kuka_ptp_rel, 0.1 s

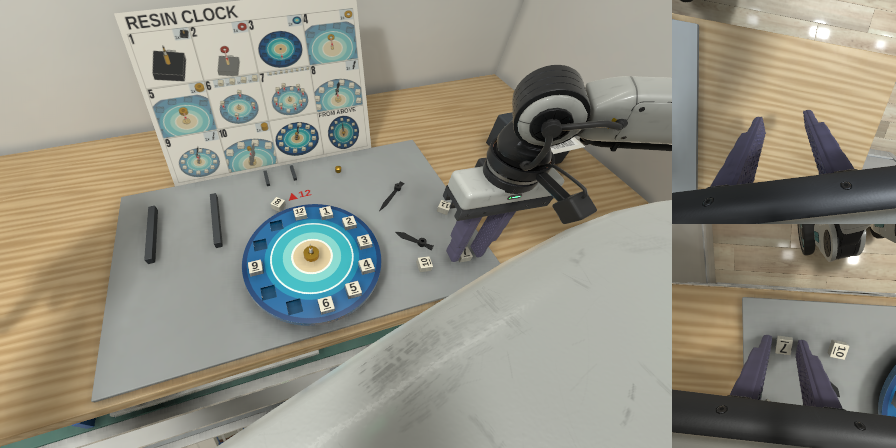R joints 85 97 -97 137 -98 82 -119, 268 -374 31, 0 0 -100, 35 94 0, 32. L joints 110 52 -110 89 -78 86 -142, 505 316 127, 1 0 -100, -5 100 0, 50. Torso joints 360. Base. Head -32 52. Camera 134 -40 472, 52 -33 -79, -53 -85 0

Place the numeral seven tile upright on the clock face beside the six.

R: PTP_REL {A1 -0.06, A2 -0.14, A3 -0.07, A4 -0.17, A5 -0.05, A6 -0.10, A7 -0.03}
R: GRIP(16.2)
L: PTP_REL {A1 -0.04, A2 -0.10, A3 0.00, A4 -0.11, A5 0.02, A6 0.00, A7 -0.02}
